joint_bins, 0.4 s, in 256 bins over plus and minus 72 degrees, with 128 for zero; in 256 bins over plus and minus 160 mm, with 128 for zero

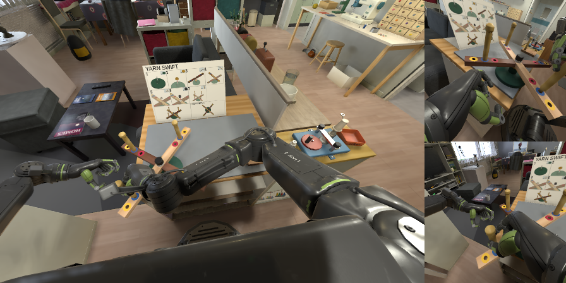R joints 63 -1 -96 115 12 -73 126, 289 242 175, -10 69 -72, 98 18 3, 4, tips 17 33 124, 16 59 125, 6 45 64, -10 43 57, -22 42 52. L joints 14 61 -22 72 125 -79 -36, 375 353 77, -43 -64 -64, -83 56 0, 29, tips 16 -16 107, 16 -77 107, 6 -43 74, -10 -40 66, -21 -39 59. Torso joints 443. Head -9 53. Camera 95 -8 624, 59 -9 -80, -15 -99 0

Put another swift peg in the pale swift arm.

121 126 127 127 119 124 122 0 128 128 128 129 127 127 128 128 127 128 128 127 128 128 127 128 128 128 128 128 128 128 77 128 128 128 128 128 128 128 128 128 128 128 128 128 128 128 128 128 128
